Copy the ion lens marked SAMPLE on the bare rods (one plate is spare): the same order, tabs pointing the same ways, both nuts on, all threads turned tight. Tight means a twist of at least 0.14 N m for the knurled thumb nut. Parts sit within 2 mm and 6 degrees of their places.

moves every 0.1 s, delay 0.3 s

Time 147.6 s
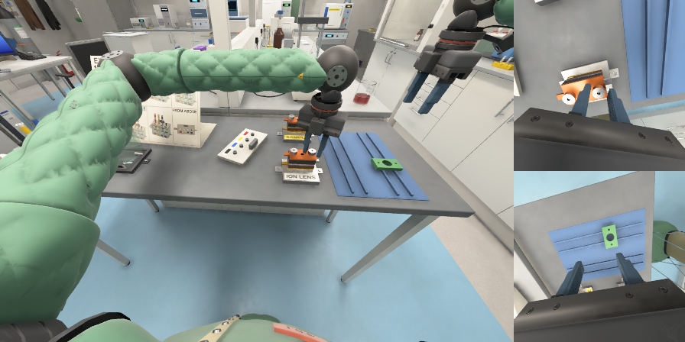C544 R607555362500600500492500400060e680513261 L540584350500600500594500467030e416535368

L499499499500441500500
L499498499500441500500
L499498499500442500500e503486497
L499498499500441499500
L499498499500442500500
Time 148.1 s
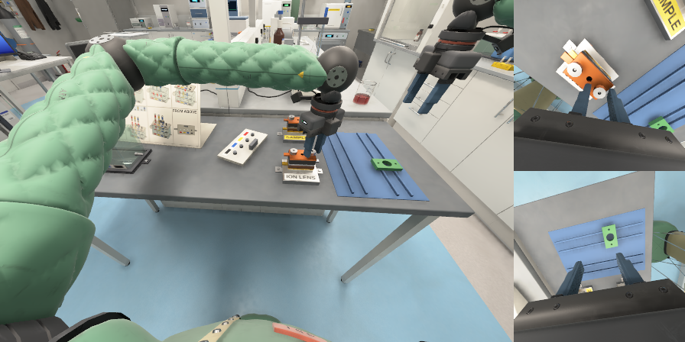C544 R607555362500600500492500400060e680513261 L540585350500600500577500564030e415528367

L499499499500441500500
L499499499500442500500e503484496
L499499499500443499500
L499498499500441500500
L499498499500440500500e505482495
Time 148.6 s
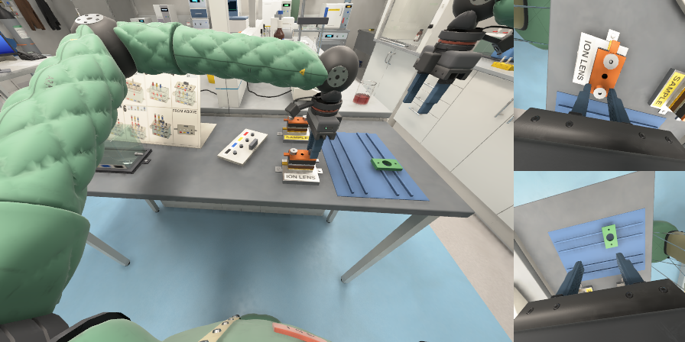C544 R607555362500600500492500400060e680513261 L540585350500600500482500598030e415519364

L499498499500442500500
L499498499500442500500
L499499499500441500500e506481493
L499499499500441500500
L499498499500442500500
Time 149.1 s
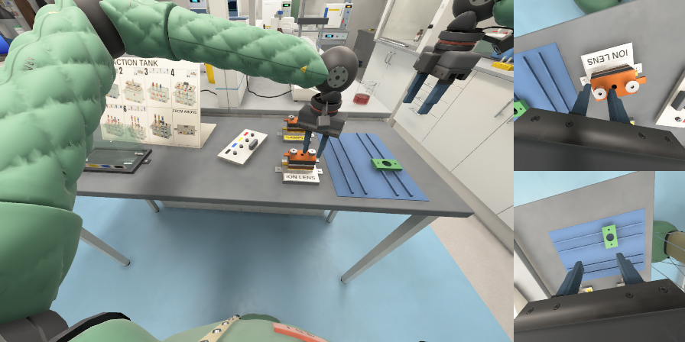C544 R607555362500600500492500400060e680513261 L540585350500600500403500523030e416508361

L499498499500442500500
L499498499500442500500e510476490
L499499499500445500500
L499498499500465500500
hold
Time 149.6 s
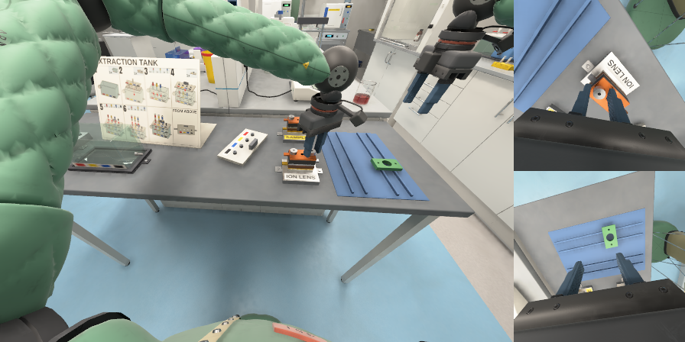C544 R607555362500600500492500400060e680513261 L540585350500600500430500428030e419495355

hold
L499499500
hold
hold
L499498498501503500480
